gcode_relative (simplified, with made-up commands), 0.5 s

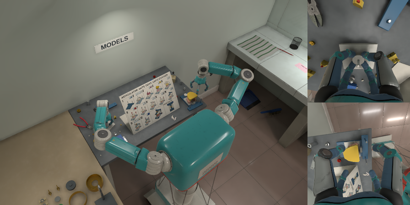R 358 -379 165, -1 -1 -100, -56 83 0, 84, tips 0 -48 123, 49 0 123, 0 49 123, -49 0 123. L 581 281 24, 0 0 -100, 90 -44 0, 22, tips 0 18 123, 19 0 123, 0 -18 123, -17 0 123. Base. Camera -408 658 1474, 50 -40 -77, -61 -79 2

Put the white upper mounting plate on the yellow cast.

T1 G91 G1 X0.0 Y0.0 Z0.0 A0.0 B0.0 C0.0 S84.3
T2 G91 G1 X-30.5 Y4.6 Z38.8 A0.0 B0.1 C-1.1 S8.0
